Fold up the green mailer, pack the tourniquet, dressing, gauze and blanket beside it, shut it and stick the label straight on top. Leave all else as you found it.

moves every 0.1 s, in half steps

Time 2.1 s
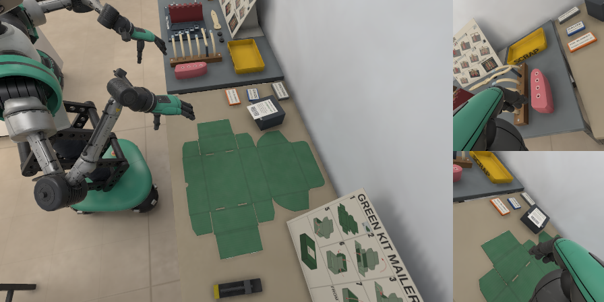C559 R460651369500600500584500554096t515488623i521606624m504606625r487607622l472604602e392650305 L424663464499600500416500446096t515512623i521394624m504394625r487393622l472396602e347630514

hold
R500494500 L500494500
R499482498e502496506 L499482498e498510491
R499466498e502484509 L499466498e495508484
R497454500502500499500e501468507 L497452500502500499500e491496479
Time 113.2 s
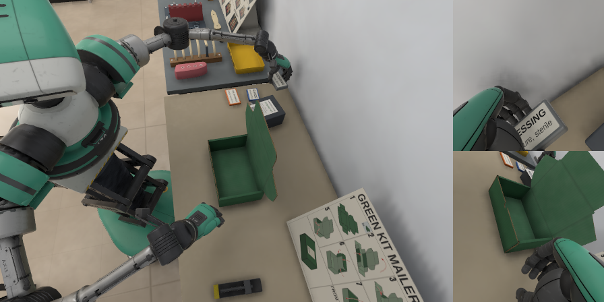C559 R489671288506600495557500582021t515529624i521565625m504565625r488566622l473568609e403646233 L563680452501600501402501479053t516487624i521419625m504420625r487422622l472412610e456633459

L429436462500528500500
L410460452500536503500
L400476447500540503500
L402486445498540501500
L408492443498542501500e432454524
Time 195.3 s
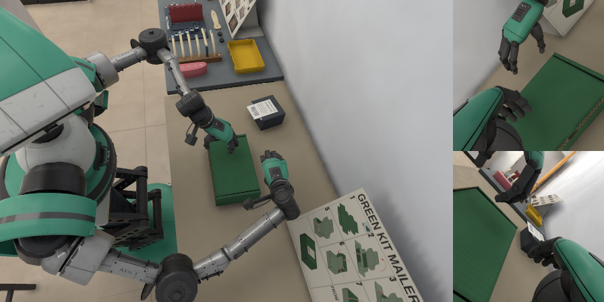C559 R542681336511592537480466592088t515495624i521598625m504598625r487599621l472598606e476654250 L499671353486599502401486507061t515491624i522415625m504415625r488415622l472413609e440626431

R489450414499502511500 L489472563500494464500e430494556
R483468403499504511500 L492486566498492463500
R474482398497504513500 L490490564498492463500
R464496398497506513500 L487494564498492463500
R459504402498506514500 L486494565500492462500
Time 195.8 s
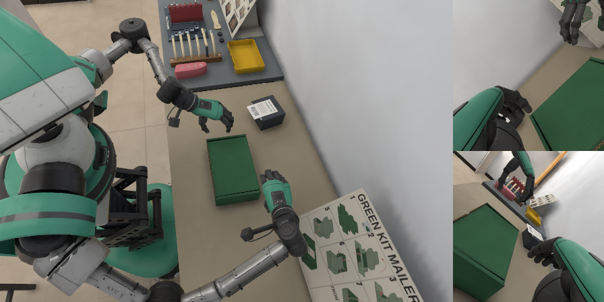C559 R536671310503593536486465593088t515495624i521598625m504598625r487599621l472598606e470651234 L497664371522598501402522500060t515491624i521416625m504416625r488415622l472413609e420627445

R455514403498506514500e448494426 L487496567500492462500
R462514418497504513500e455488438 L491496556501492469500
R478510454 L495498532499496483500
R493504485
hold
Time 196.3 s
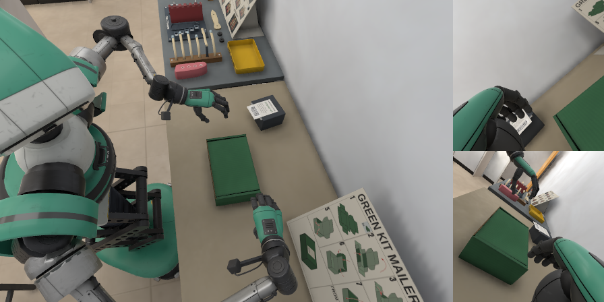C559 R529673294498594535492465593088t515495624i521598625m504598625r487599621l472598606e461650222 L496663382542591502409542496060t515491624i521416625m504416625r488415622l472413609e404628450

hold
L500500500
hold
Lt500501500i500498501m500499500
Lt500507501i500492502m501495501r500509499l501504501
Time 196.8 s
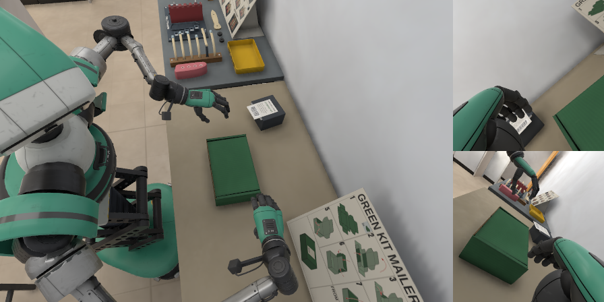C559 R529673294497594534492466594088t515495624i521598625m504598625r487599621l472598606e461650222 L496664382542591502409542496062t515492625i521414626m504415625r488416622l472414609e404628450

Lt500515500i501488501m501487501r501530484l503523498
Lt500518498i502484498m502482500r502542461l507545478
Lt500514498m502484499r502530450l506540458
Li501492498r502512467l504520458
Lr501502488l500503477
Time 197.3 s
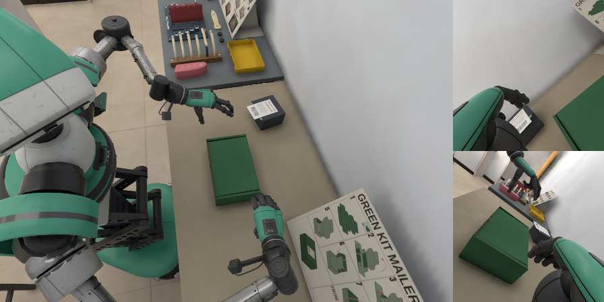C559 R529673294497594534492466594088t515495624i521598625m504598625r487599621l472598606e461650222 L496664382542591502409542496096t515512623i523395624m506394625r490460570l479462566e404628450

Lr500500498
Lr500500498l501500498
Ll501500498
Lt500494501i500505501m500502500r500500497l500499497
L513500513498498488500t500488501i500511501m500508500
L531500532496496475500t500484501i500515501m500512500
L542502543495494468500t500486500i500512500m500512500
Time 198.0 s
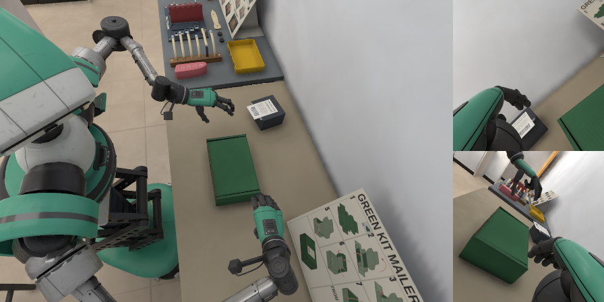C559 R529673294497594534492465593088t515495624i521598625m504598625r487599621l472598606e461650222 L499663384549587501413549494082t515501624i523406625m506401625r490460567l479461560e402629450

L546504545494494467500t500487500i500512500m500512500
L548504544494494467500t500487500i500511500m500512500
L546506545494494467500t500487500i500512500m500512500
R500500500 L548518544494494467500t500490500i500511500m500512500e507516497
L548536544494494467500t500498500i500505500m500512500
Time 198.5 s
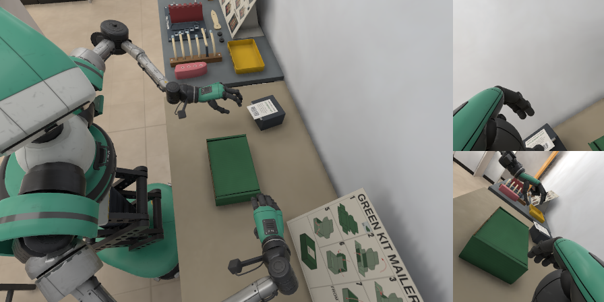C559 R529673294497594534492466594088t515495624i521598625m504598625r487599621l472598606e461650222 L512665396571570500431571487043t515481624i523425626m506421625r490460567l479461560e400633450

L545556540495494468500t500499500i500504500m500505500
L541576539496494470500t500498500m500504500
L538584534496494473500t500495499i500504499m500502499r500500499l500500499
L533586528496496475500t500501500i500501500m500501500
L521560516497498484500t500498500i500502500m500502500e531536481
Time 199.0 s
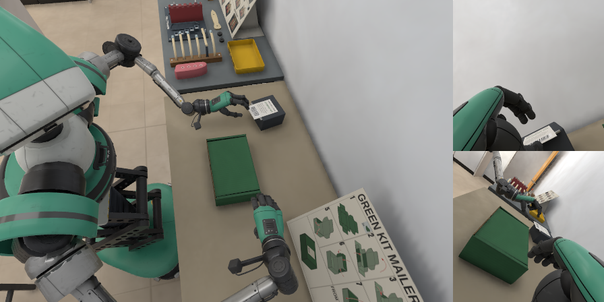C559 R529673294497594534492466594088t515495624i521598625m504598625r487599621l472598606e461649222 L522681404585552502449584481033t515477624i523430625m506429625r490460566l479461560e408645446

L508526507t501491498i500505499m500505499r500499498l500499498
Lt500499500i500499500m500500501r500500501l500500501
Lm500498501r500500501l500500501
hold
hold
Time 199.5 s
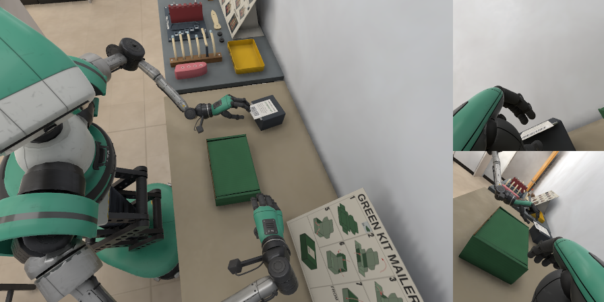C559 R529673294497594534492466594088t515495624i521598625m504598625r487599621l472598606e461649222 L524686406588548501453586481033t515477624i523429625m506429626r490460566l478461560e410647445

L516504507
L533510515
L542512517
L539510517
L524504511
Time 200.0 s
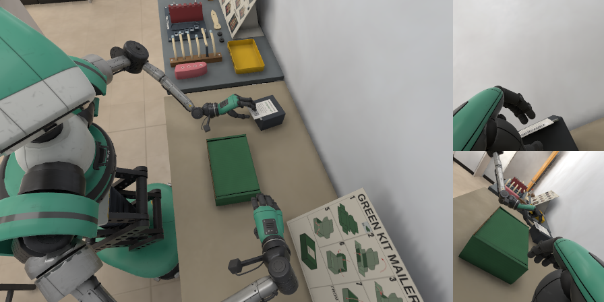C559 R529673294497594534492466594088t515495624i521598625m504598625r487599621l472598606e461649222 L532688409588548501453586481033t515477624i523429625m506429626r490460566l478461560e414649443

hold
hold
hold
Lt500498500i500502500m500504499
Lt500496500i500505500m500506499
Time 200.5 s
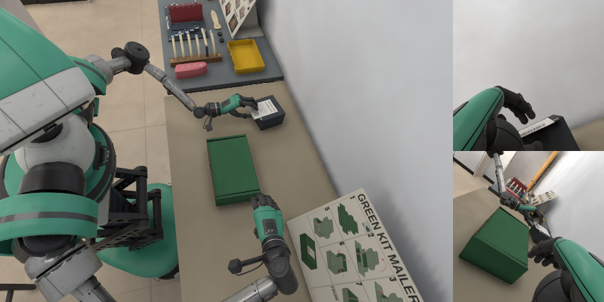C559 R529673294497594534492466594088t515495624i521598625m504598625r487599621l472598606e461649222 L533688410588548502453586481033t515477624i523429625m506429626r490460566l478461560e414649442

L500500500m500505500
Lt500496500i500505500m500504500
Lt500497500i500505500m500504500
Lt500497500i500505500m500505500
Lt500497500i500505500m500505500
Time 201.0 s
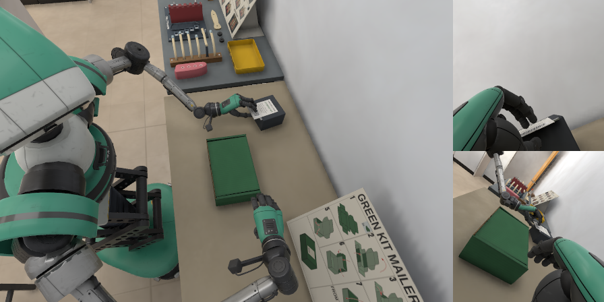C559 R529673294497594534492466594088t515495624i521598625m504598625r487599621l472598606e461649222 L533689410588548502453586481020t515472624i523437625m506437625r490460566l478461560e414649442

Lt500497500i500505500m500505500
Lt500496500i500505500m500505500
Lt500496500i500505500m500505500
Lt500496500i500505500m500505500
Lt500496500i500505500m500500499
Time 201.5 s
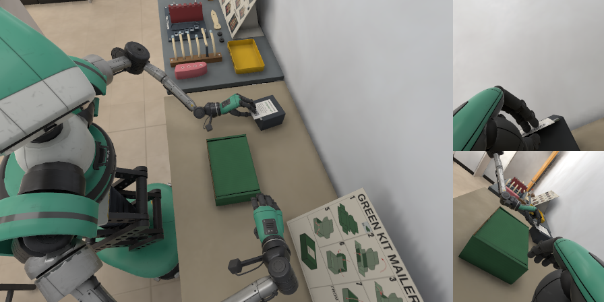C559 R529673294497594534492466594088t515495624i521598625m504598625r487599621l472598606e461649222 L533688410588548502453586481007t516466624i524445626m506444626r490460566l478461560e414649442

Lt499496500i500504499m500499499
Lt499496500
Lt500496500i500501500
Lt500495500
Lt500497499i499502499m500501500
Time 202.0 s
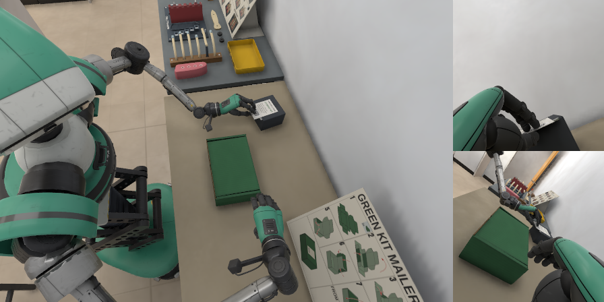C559 R529673294497594534492466594088t515495624i521598625m504598625r487599621l472598606e461649222 L533689410588548502453586481003t515463625i524447626m506443625r490460566l478461560e414649442

R500500500 Lt501491497i498506498m500504499r500500498l501500498
Lt501486494i498509496m499507497r500500497
Lt502484494i498510496m499508496r500500497l501500497
Lr500500497
Lt501486495r500500497l501500497
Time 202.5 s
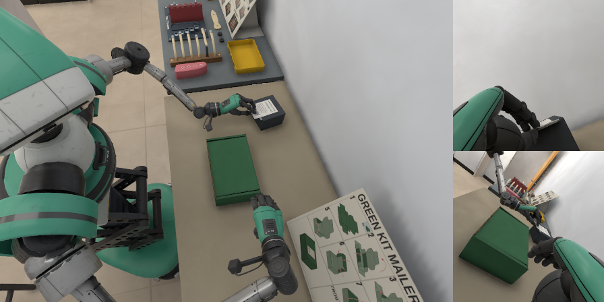C559 R529673294497594534492465593088t515495624i521598625m504598625r487599621l472598606e461649222 L533688410588547502454587481000t515459624i524448625m506444625r490460563l479461557e414649442

Lt501487495r500500497
Lr500500497l500500498
Lr500500497l500500498
L500502500l500499498
L497492500
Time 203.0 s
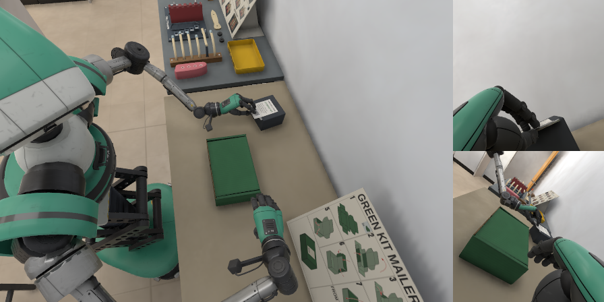C559 R529673294497594534492466593088t515495624i521598625m504598625r487599621l472598606e461649222 L533688410588547502454587481000t515459624i524448625m506444625r491460558l479460553e414649442

L493482498i497510496r499499499l500499499
L488470494
L481460492
L481456492t501492497i498506497m500502499r500499499l500499499
L481458492e484476513
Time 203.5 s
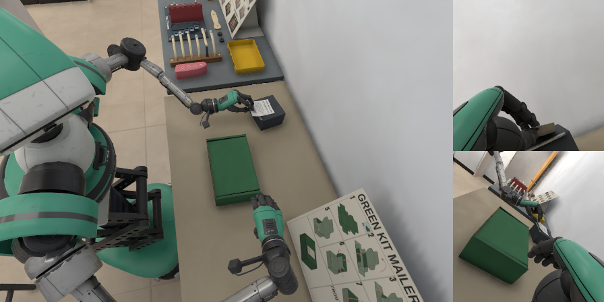C559 R529673294497594534492465593088t515495624i521598625m504598625r487599621l472598606e461649222 L530681409588548502453586481000t515459623i524450625m506446624r490459557l479459552e411646445

L480450491r500499499
L480440491i498506498m500503499r500498499
L480434491
L482436491
L489458496
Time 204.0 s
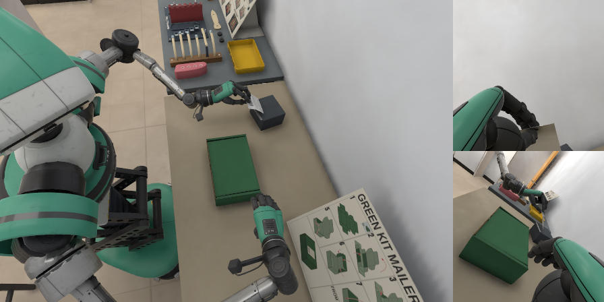C559 R529673294497594534492466593088t515495624i521598625m504598625r487599621l472598606e461649222 L525666406588548502453586481000t514459623i523449625m506445624r490457556l478458551e406639448

L496484498
hold
hold
hold
Rt516509502i501508498m500504500
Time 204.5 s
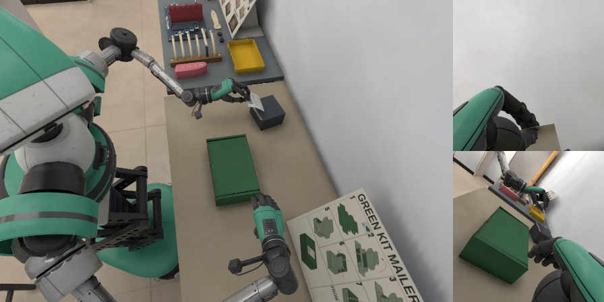C559 R529673294497594534492466594088t515495624i521598625m504598625r487599621l472598606e461649222 L525664406588548502453586481000t514459623i523449625m506445624r490457556l478458551e405639448

Rt546536495i502520492m500514499r499509499l499503499
Rt557564478i504531484m501532493r498520495l497506497
Rt536580459i505534476m501546480r496534485l492517488
Rt496574455m501532484r497529484l490522481
Ri502511489m500515489l492516485
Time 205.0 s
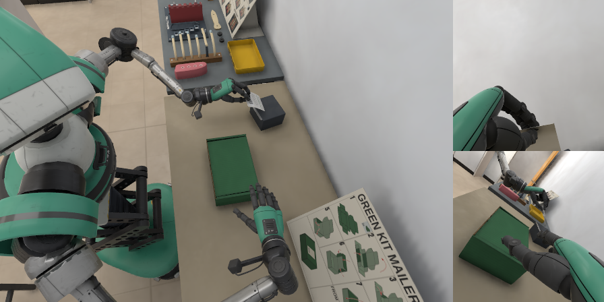C559 R529673294497594534492466594045t575583587i526639602m504646610r484633609l465613596e461649222 L524664406588548502453586481000t514459623i523449625m506445624r490457556l478458551e405639448

Rt484519488i501504495m500508492r499510491
Rt491506498i500502498r499508492
Rt495502500 L498498494
R497506497500502500500l499502497 L489498460499504498500
R495514494t499501499 L478498425499508498500
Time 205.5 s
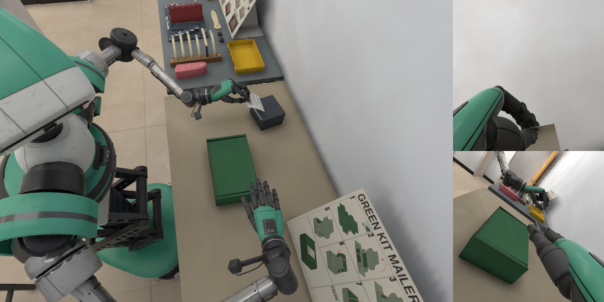C559 R529674294497594534492466594030t556603575i527643597m504653602r483645597l461621588e461649222 L524664403588548501453586481000t514459623i523449625m506445624r490457556l478458551e406639448

R495518491500502500500 L472498402500510500500e527512491
R495518491500502500500 L471498400500512500500e530512489
R495518494 L472498399500512500500e534518485
R495518494500502500500 L472498402500512500500e536524481
R495518494 L471498400500512500500e539526479
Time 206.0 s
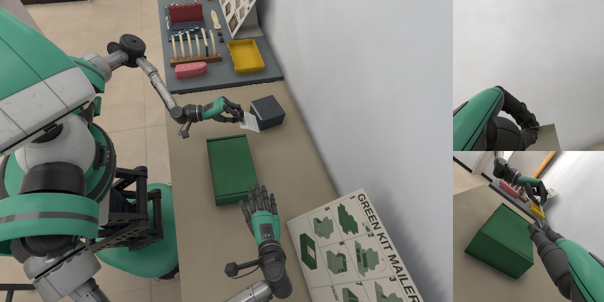C559 R528679292498594534494466594030t556604574i527643597m504653602r483645597l460620589e458651220 L517664378588547492452586485000t514459623i523449625m506445624r490457556l478458551e413644445

R495518491500502500500 L471498400500512500500e541526475
R494518492500502500500 L471498400500512500500e545528469
R494518492 L471498400500510500500e548530464
R495516494500502500500 L471498400500510500500e549532458
R498516494 L474498408500510500500e544530456
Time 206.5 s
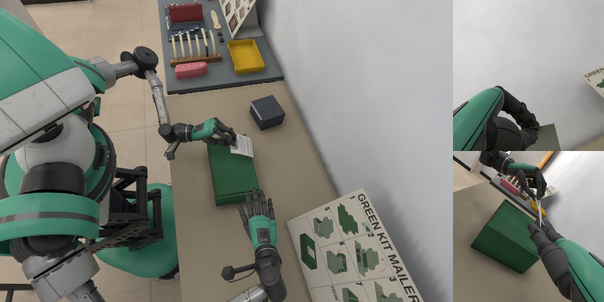C559 R526683291498594534495466594030t556604574i527643597m504654602r483645597l460620589e456651218 L509663352587547484451586490000t514459623i523449625m506445624r490457556l478458551e425651436

R497510497500502500500 L484500441500508500500
R499504498 L492500478
Li499507497m500504498
Lt501492498
Lm500503499
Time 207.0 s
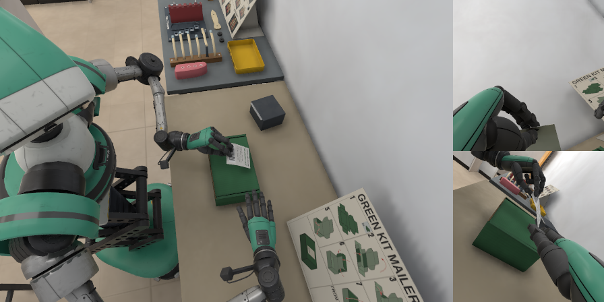C559 R526685290499594534496466594030t556604574i527643597m504654602r483645597l460620589e455651218 L507663344586547481450586492000t515459624i524450625m506445624r490457556l478458551e428654433

Li498505498
hold
L501498502
hold
hold
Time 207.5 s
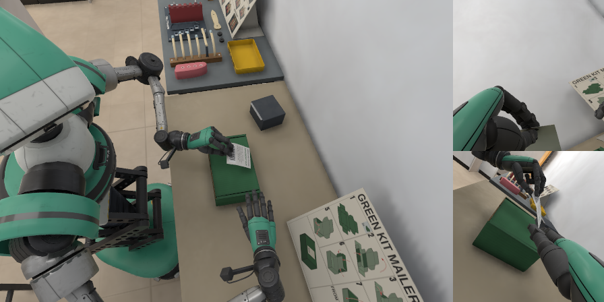C559 R526685290499594534496466594030t556604574i527643597m504654602r483645597l460620589e455651218 L507663344586547481450586492000t514459624i524450625m507445625r490457556l478458551e428654433

hold
R497504515 L497502497487490497500
R494506531 L496506495475482497500
R493510539 L495518494470480498500t502491497i498507497m499505498
R493510539500498500500 L497528497475482497500t502492497i498506497m499504498
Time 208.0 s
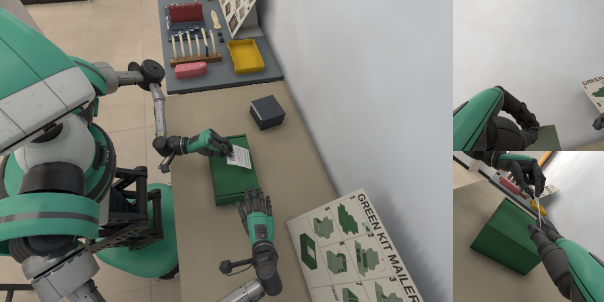C559 R525686295499594534496466594030t556604574i527643597m504654602r483645597l460620589e456653219 L507664344588544483453585476000t514459624i523450625m506445625r490457556l478458551e429660428

R493510539 L503538500485488497500e506528475
R493508539 L508544501e503516485
R492510538 L497546500500498500500e497514493
R490510539 L481546495e489516493
R490512539 L472544494
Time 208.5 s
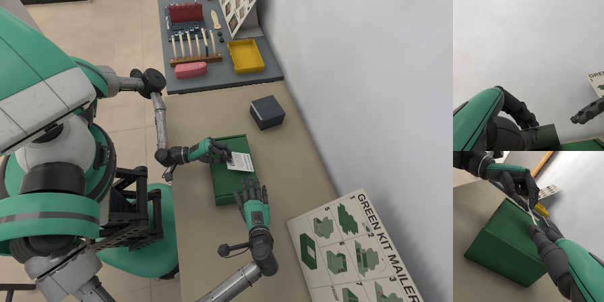C559 R523689305498594534495466594030t556604574i527643597m504654602r483645597l460620589e458656223 L506675343590542485456584467000t514459624i523450625m506446624r490457556l478458551e429665424

R493510542 L475542494
R489510560 L486530498
R486510578
R486520575
R488532556 L500498500
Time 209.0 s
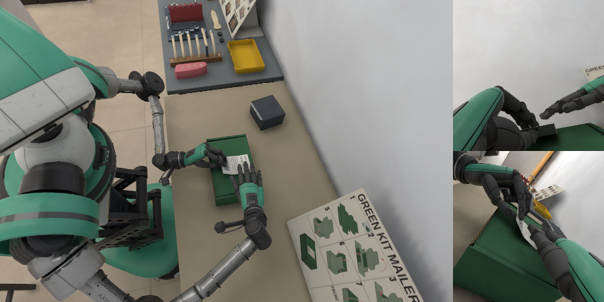C559 R521692321498594534495466594030t556604574i527643597m504654602r483645597l460620589e461660229 L502681343590542485456584467000t514459624i523449625m506446624r490457556l478458551e427668423

R493540529
R498542510
R500540503
R500538500e497508503
R499530498
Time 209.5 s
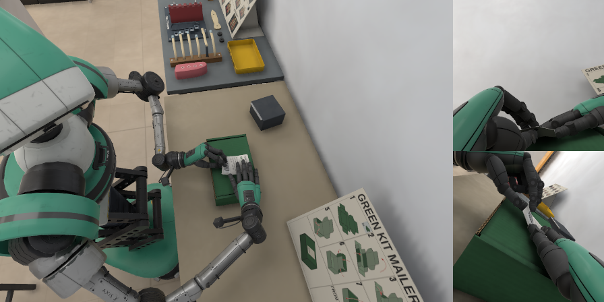C559 R520701325499593537495463593033t556604574i527647593m505656598r483647595l460621588e460664232 L503681343590542485456584468000t514459624i523450625m506446624r490457556l478458551e427668423

Rm499496504 Lt502490496i499507497m500504498
Rr499497504l500502498 Lt502489496i498508497m500505498
R499518498r499496505 Lt502487495m500506497
Ri501495507m499494507r499496505l501502497 Lt502490497i498506498m500504498
Ri501494507m499493509 Lt501497499i500502499m500501499
